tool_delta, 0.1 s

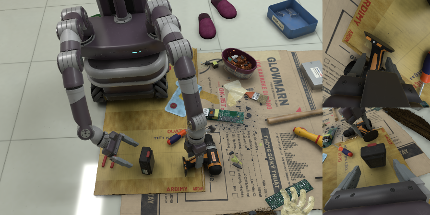R -234 1225 754, 76 64 -15, -20 0 -98, 94. L 31 1285 750, -6 98 -19, -44 14 89, 58. Camera 1335, -7 77 63, 100 9 0

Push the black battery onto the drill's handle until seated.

R502500504 L500499501
